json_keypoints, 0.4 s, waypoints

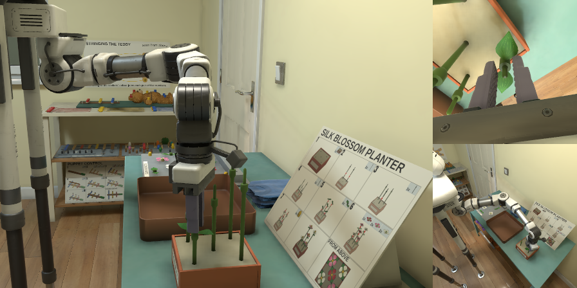R 538 -536 144, 2 -2 -100, -42 -91 1, 20. Base. Camera 434 -1248 466, 19 95 -23, 98 -19 2
{"arm": {"points": [535.4, -533.1, 263.7, 546.4, -517.4, 143.5, 529.4, -553.9, 143.9]}, "base": [0.0, 0.0, 0.000]}

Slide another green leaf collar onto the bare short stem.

{"arm": {"points": [534.5, -532.3, 283.7, 545.7, -516.7, 163.6, 528.7, -553.2, 164.0]}, "base": [-0.8, 0.2, 0.000]}
